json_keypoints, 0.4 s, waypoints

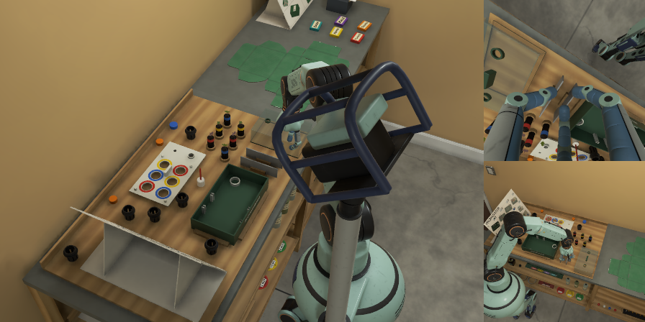R 302 -362 1011, 0 0 -100, -3 100 0, 28, tips 0 -22 146, 19 11 147, -19 11 147. Base. Camera -116 919 2313, 29 -63 -72, -90 -44 2
{"arm": {"points": [302.5, -362.5, 1131.3, 303.1, -386.4, 1011.3, 301.6, -338.6, 1011.3], "thumb": [0.0, -21.6, 146.3], "index": [19.1, 11.1, 146.5], "middle": [-19.1, 11.1, 146.5]}, "base": [0.0, 0.0, 0.000]}

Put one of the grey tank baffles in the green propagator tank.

{"arm": {"points": [301.0, -362.9, 1131.5, 301.8, -386.9, 1011.5, 300.2, -338.8, 1011.5], "thumb": [0.0, -21.7, 146.3], "index": [19.3, 11.4, 146.7], "middle": [-19.3, 11.4, 146.6]}, "base": [50.3, 48.6, 0.001]}
